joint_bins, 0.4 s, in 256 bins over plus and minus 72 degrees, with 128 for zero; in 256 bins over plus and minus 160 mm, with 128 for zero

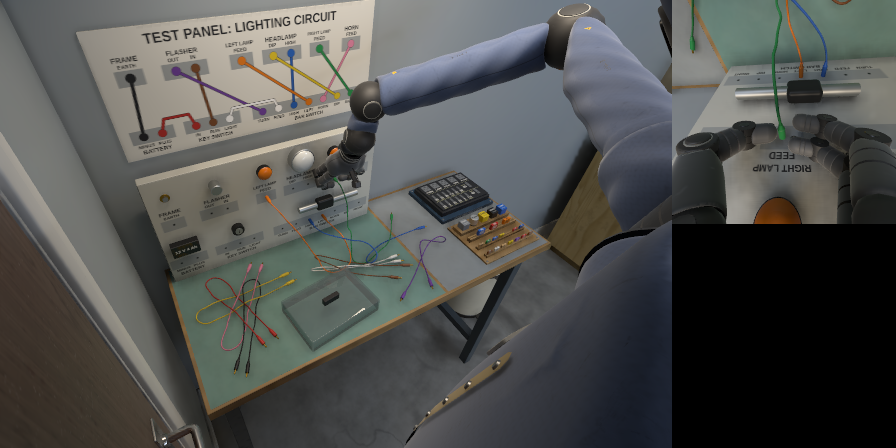R joints 102 50 -118 109 -60 -30 72, 851 -355 217, 52 -15 -84, 28 96 1, 15, tips 0 -20 158, 15 19 160, -15 16 160. Torso joints 878. Base. Camera 110 247 912, 57 -47 -68, -62 -79 3

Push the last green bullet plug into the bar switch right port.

129 128 128 129 127 128 129 24 128 128 128 128 126 128 128 128 128 128 128 128 128
